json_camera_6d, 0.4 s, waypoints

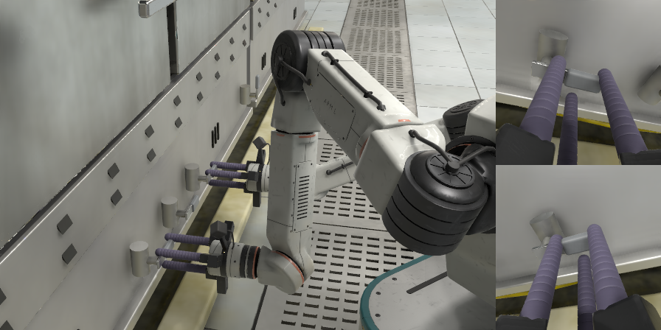R -89 21 1500, -98 -9 18, 17 -83 54, 36. L -162 172 1193, -98 -9 19, 18 -82 54, 47. Camera 915, 0 -90 -45
{"right": {"position": [-0.089, 0.021, 1.500], "rotation": [-0.105, -0.558, -0.823, 0.175, -0.825, 0.537], "gripper": 0.036}, "left": {"position": [-0.162, 0.172, 1.193], "rotation": [-0.104, -0.561, -0.821, 0.181, -0.822, 0.539], "gripper": 0.047}}

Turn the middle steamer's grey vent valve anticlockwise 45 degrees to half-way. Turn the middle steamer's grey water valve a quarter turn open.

{"right": {"position": [-0.090, 0.019, 1.498], "rotation": [-0.110, -0.527, -0.843, 0.177, -0.845, 0.505], "gripper": 0.000}, "left": {"position": [-0.162, 0.169, 1.192], "rotation": [-0.121, -0.496, -0.860, 0.174, -0.863, 0.474], "gripper": 0.000}}
